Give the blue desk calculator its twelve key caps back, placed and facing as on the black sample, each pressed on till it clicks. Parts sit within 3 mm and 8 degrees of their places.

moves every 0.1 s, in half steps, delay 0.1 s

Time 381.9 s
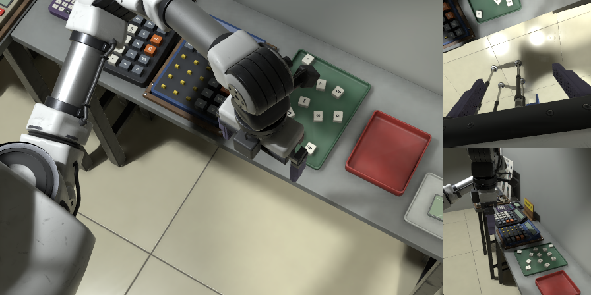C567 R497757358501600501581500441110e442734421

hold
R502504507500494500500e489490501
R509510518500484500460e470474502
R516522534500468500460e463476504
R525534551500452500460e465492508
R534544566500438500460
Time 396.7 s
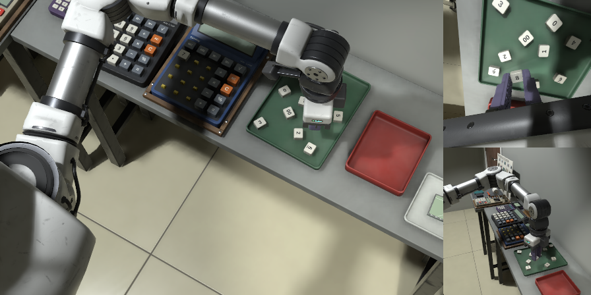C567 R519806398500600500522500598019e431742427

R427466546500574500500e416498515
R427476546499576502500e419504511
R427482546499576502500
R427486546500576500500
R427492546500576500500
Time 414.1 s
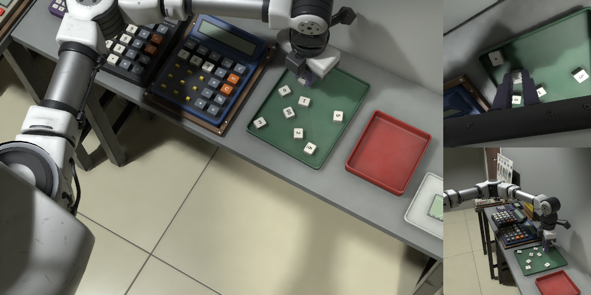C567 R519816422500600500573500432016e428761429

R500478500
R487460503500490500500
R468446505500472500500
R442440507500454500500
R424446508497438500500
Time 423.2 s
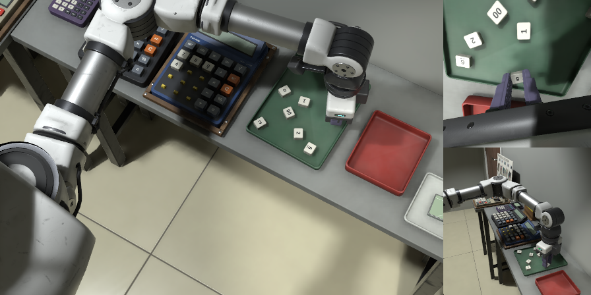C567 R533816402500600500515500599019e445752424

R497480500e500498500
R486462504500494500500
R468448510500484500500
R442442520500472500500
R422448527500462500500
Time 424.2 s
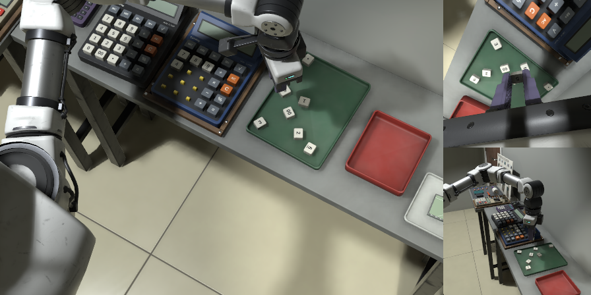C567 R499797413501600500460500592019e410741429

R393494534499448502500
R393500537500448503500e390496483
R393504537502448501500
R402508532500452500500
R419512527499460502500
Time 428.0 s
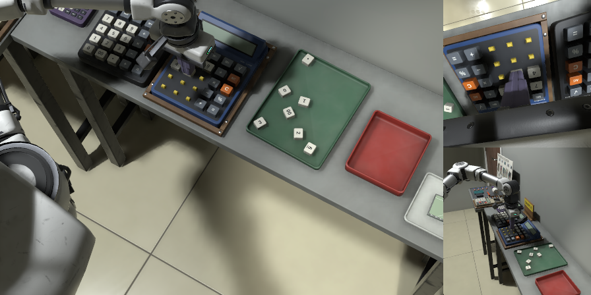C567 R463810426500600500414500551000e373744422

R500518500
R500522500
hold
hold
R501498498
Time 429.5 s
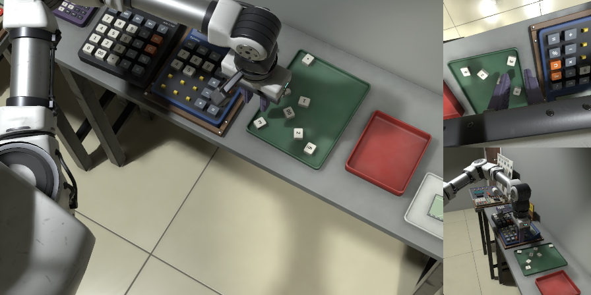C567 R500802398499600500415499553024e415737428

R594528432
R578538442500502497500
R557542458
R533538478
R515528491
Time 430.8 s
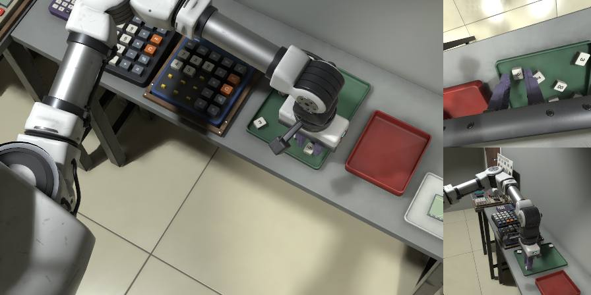C567 R519813385500600500416500555024e438743425

R498516499
R498512499
hold
R500504500
hold
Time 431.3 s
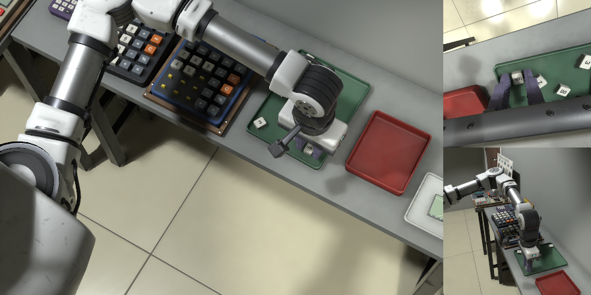C567 R519816384500600500417500556024e439744425

hold
R500500500500500500476
hold
hold
hold
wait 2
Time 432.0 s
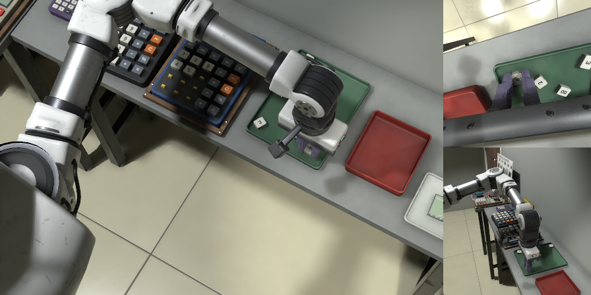C567 R519816384500600500417500556016e439744425

R499496502
R499484502
R496468505502496501500
R480450515502480501500
R460438530500462500500e448468507
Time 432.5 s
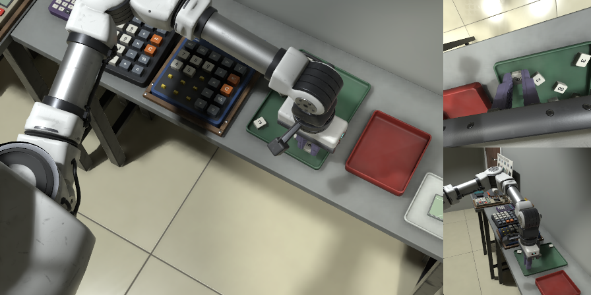C567 R518811385500600501415499553016e436740425

R437440547500442500500
R422450558499426502500
R416464563499420502500
R416476563500418500500e393478498
R414486564500418500500e395510503
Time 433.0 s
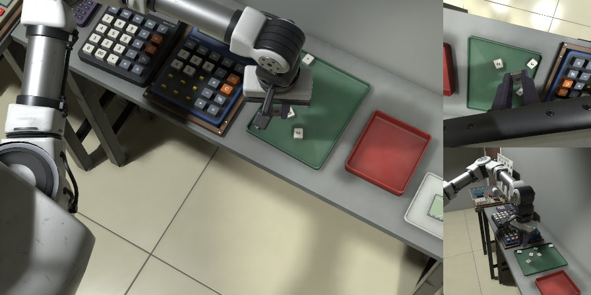C567 R499798399500600500400500496016e410731426

R414492564499420502500e399514498
R414500564500420503500e403496486
R417504561500422503500e410488478
R428508555502430501500
R441514545500444500500
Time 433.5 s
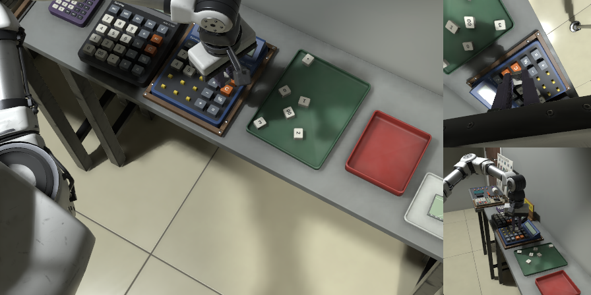C567 R477797416500600500429500430016e385732423

R460516530500462500500
R476514517500478500500
R492510507
R499504502
hold
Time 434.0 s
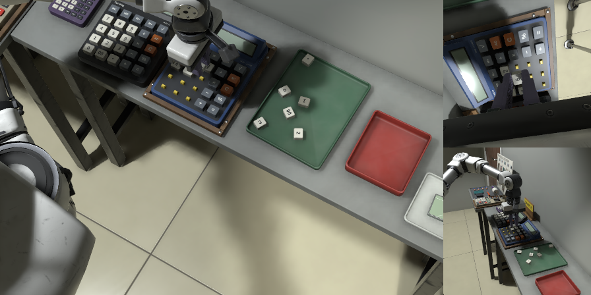C567 R470801421500600500449500414016e380732421

hold
R502520501
R503540500
R503542500
R500532500
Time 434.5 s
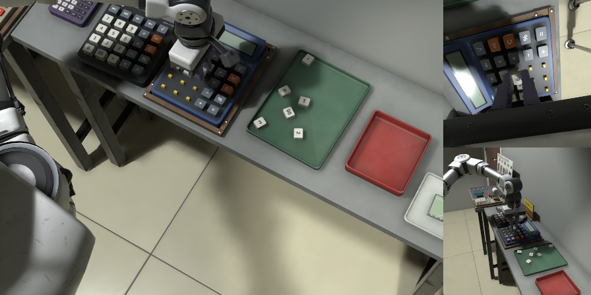C567 R470807421500600500448500414016e381734422

R500522500
R500514500
hold
hold
hold
R500500500500502500510
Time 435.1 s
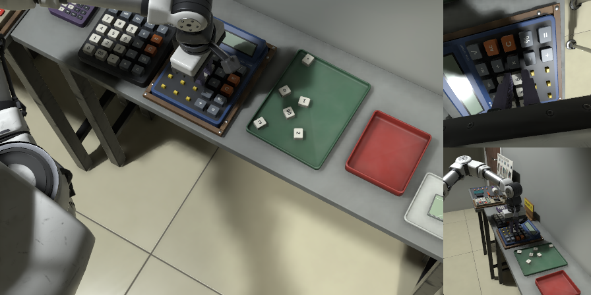C567 R470810422500600500448500414016e381736423

R500500500500502500507
hold
hold
R500498500
R496494502
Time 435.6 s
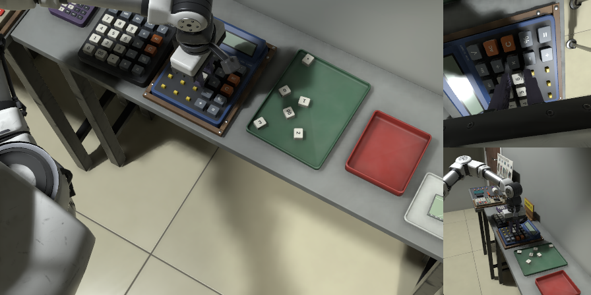C567 R470810421500600500448500415023e381736423

R495492503500500500477
hold
hold
hold
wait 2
R500506500
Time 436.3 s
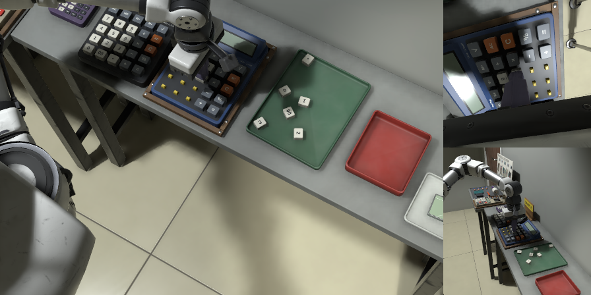C567 R470809422500600500448500415000e380735422

R500514500
R500516500
R500516500
R500520500
R500522500
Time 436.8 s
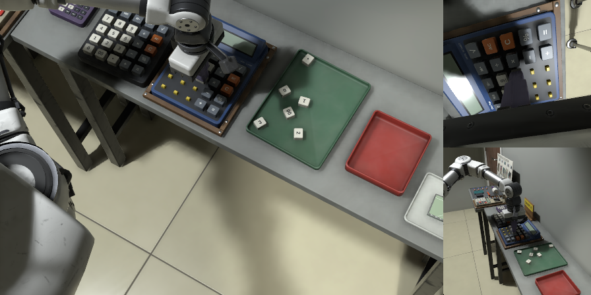C567 R469811422500600500447500415000e380736422

R500522500
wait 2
R501496498499500502500
R507472498499506502527
R536454491500528500500e528492507
R565450483500552500500
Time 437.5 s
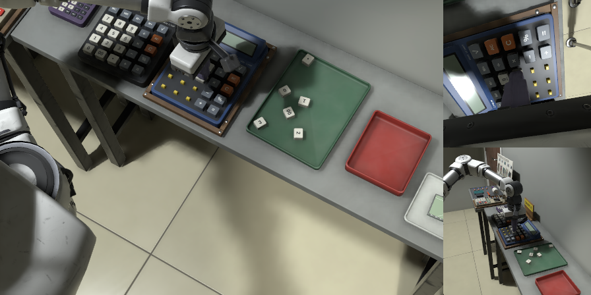C567 R472806421500600500441500420000e383734423

R587466478500570500500
R597480476500578500500
R601492474498582499500
R603502475498584499500
R603518475500584500500
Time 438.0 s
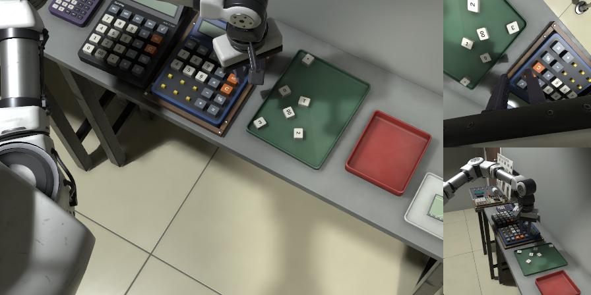C567 R497801415499600500403499478027e408738428

R598528474501580498500
R583540477500568497500
R562546483500552497500
R538542492501532498500
R515532497501514498500
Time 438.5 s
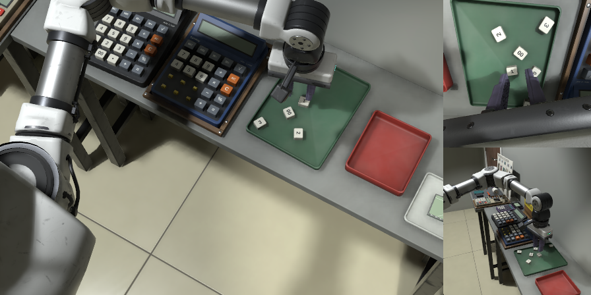C567 R517810410499600500405499532027e429746428

R504516498
hold
R500500500
hold
R499502502
R502508501
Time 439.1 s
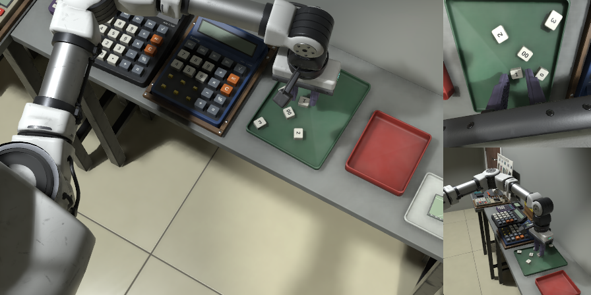C567 R517813409500600500406500533027e429747428

R503514500500502500500
R503516500
R500514500
R500508500
hold
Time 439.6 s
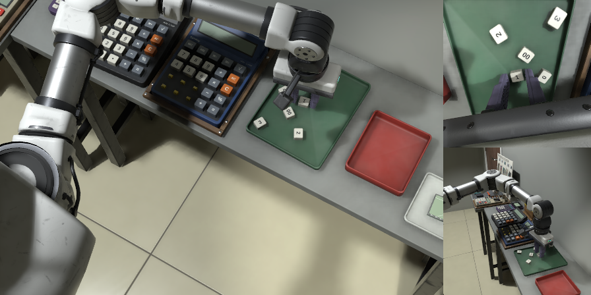C567 R518816410500600500406500534027e429748428

hold
R500500500500500500473
hold
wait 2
R500496500
R500484500500502500500
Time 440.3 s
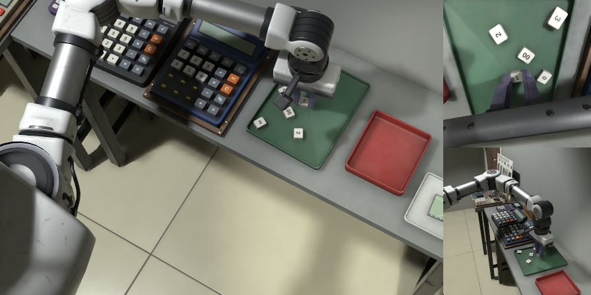C567 R518816410500600500406500534019e429748428

R497468500500506500500
R481456505500528500500
R462450508500554500500e462490505
R452452512500572500500
R446462513499582502500
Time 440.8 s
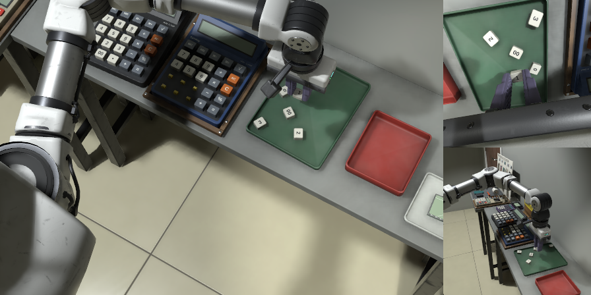C567 R513806411501600501419500558019e422745429

R443470513499584502500
R443476513498584499500
R445482514498586499500
R446486513500586500500
R444490512499584502500
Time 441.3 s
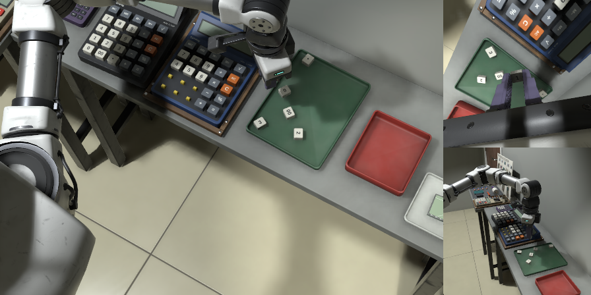C567 R498799414501600500483500599019e407746430

R444490512499584502500
R445492514500586500500
R445494514500586500500
R443496513500584500500
R444498512500584500500
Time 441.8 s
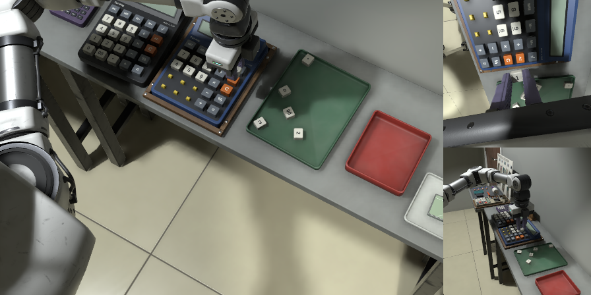C567 R483797418500600500557500582019e392750429

R444500512500586500500
R444500512500586500500e444498483
R445502514499584502500e445494482
R443502513499584502500e448508481
R443506513498586499500e444512478
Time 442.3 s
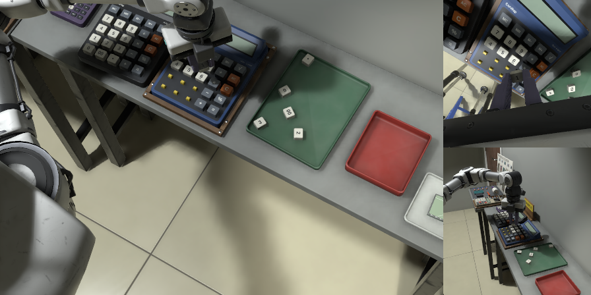C567 R468797421500600500598500519019e377752424

R446508513500584500500e442490473
R453508511500572500500e455492476
R462510508500558500500
R474512507500540500500
R483512505500526500500
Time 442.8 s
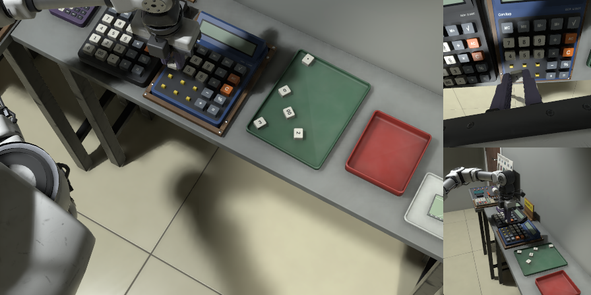C567 R456799424500600500590499455019e365753419

hold
hold
hold
R498524499500504500500
R497544497500506500500
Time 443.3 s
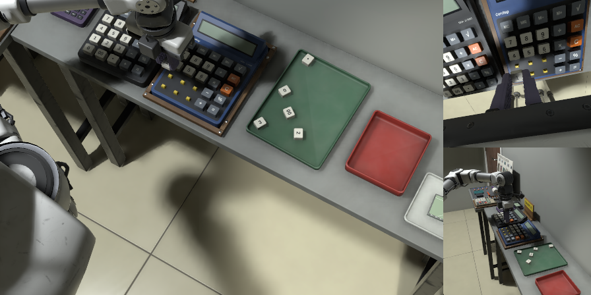C567 R454801424500600500586500448019e364755419

R498546499500506500500
R500534500
R500522500
R500514500
hold
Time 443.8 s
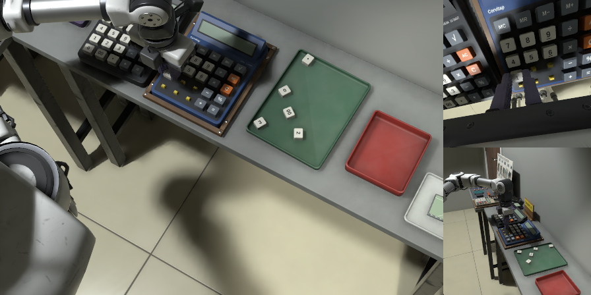C567 R454810424500600500584500445019e364759418

hold
hold
R500500500500500500510
R500500500500500500507
hold
hold
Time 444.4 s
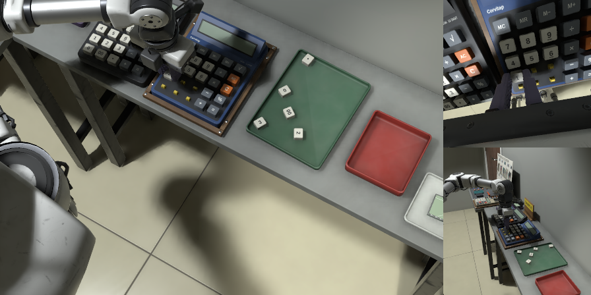C567 R454811424500600500584500445026e364760418

hold
hold
R500496500
R502490501
R502490501500500500474
hold
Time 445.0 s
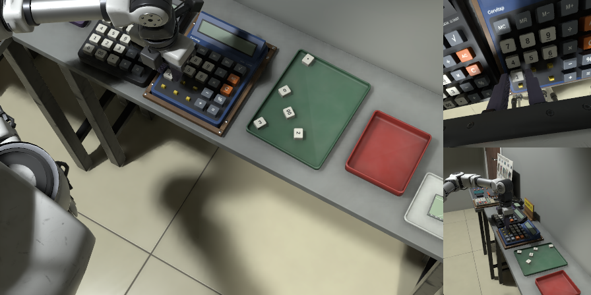C567 R454809424500600500584500445026e364759418

hold
R500500500
hold
hold
hold
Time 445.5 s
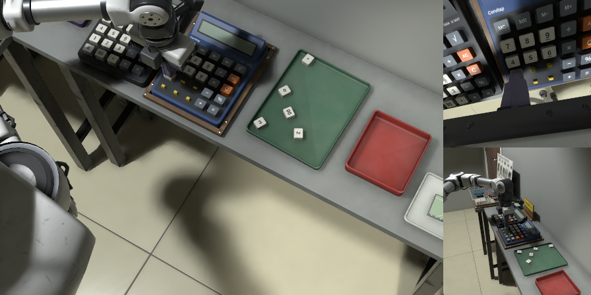C567 R454809424500600500584500445000e364759418

hold
R500506500
R500514500
R500516500
R500516500
R500520500
R500522500
